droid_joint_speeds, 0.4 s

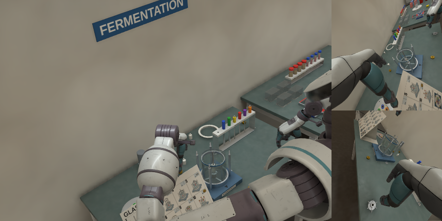R joints 21 87 -38 123 84 -31 -23, 456 -364 146, 1 0 -100, 63 78 0, 35, tips 21 20 153, 22 96 155, 9 54 93. L joints 68 62 -53 119 76 -65 2, 609 211 328, 1 1 -100, -67 74 0, 119, tips 21 14 152, 30 -130 154, 6 -130 154. Torso joints 542. Base. Camera -360 892 1378, 70 -46 -55, -61 -79 -12

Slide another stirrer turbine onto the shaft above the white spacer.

[-0.14, -0.05, -0.12, -0.20, 0.14, 0.21, -0.35, 0.71, 0.000, 0.000, 0.000, 0.000, 0.000, 0.000, 0.000, 0.000, 0.000, 0.00, 0.00, 0.00, 0.00, 0.00, 0.00, 0.00, 0.00, 0.000, 0.000, 0.000, 0.000, 0.000, 0.000, 0.000, 0.000, 0.000, 0.000, 0.000, 0.000, 0.000]
